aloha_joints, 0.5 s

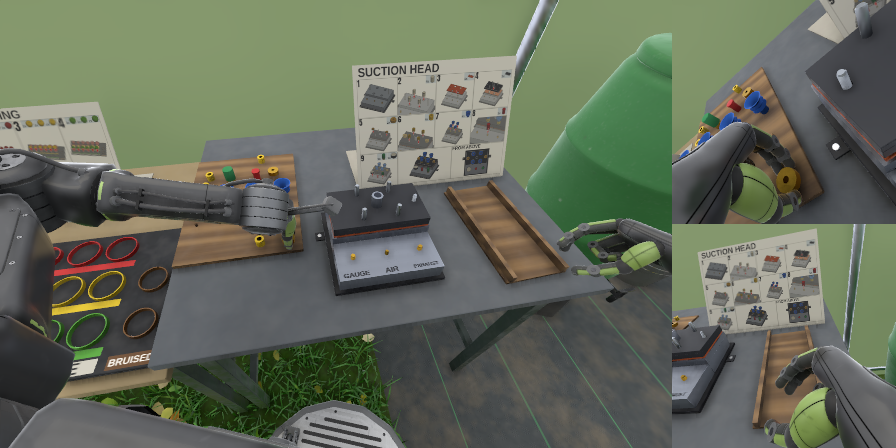R joints 2 62 12 98 -76 66 -170, 445 -351 104, -4 72 -70, 100 8 2, 37, tips 15 21 124, 23 73 125, 7 73 125, -10 40 66, -21 39 59. L joints 86 48 -102 124 43 -86 102, 454 186 27, 0 1 -100, -94 -34 0, 24, tips 15 -27 125, 24 -65 126, 6 -66 125, -10 -40 66, -21 -39 59. Torso joints 363. Base. Head 10 49. Camera 98 13 508, 65 12 -75, 18 -98 0
[1.509, 0.831, -1.785, 2.157, 0.749, -1.493, 1.779, 0.25, 0.015, -0.027, 0.125, 0.024, -0.065, 0.126, 0.006, -0.066, 0.125, -0.010, -0.040, 0.066, -0.021, -0.039, 0.059, 0.041, 1.074, 0.203, 1.718, -1.330, 1.151, -2.968, 0.38, 0.015, 0.021, 0.124, 0.023, 0.073, 0.125, 0.007, 0.073, 0.125, -0.010, 0.040, 0.066, -0.021, 0.039, 0.059, 0.363, 0.000, 0.000, 0.000, 0.180, 0.853]

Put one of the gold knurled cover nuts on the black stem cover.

[1.557, 0.825, -1.778, 2.166, 0.800, -1.511, 1.772, 0.07, 0.017, -0.046, 0.119, 0.023, -0.054, 0.123, 0.005, -0.057, 0.122, -0.010, -0.040, 0.061, -0.020, -0.039, 0.054, 0.038, 1.073, 0.205, 1.718, -1.330, 1.150, -2.969, 0.39, 0.015, 0.021, 0.124, 0.023, 0.073, 0.125, 0.007, 0.073, 0.125, -0.010, 0.040, 0.066, -0.022, 0.039, 0.059, 0.363, 0.000, 0.000, 0.000, 0.180, 0.853]
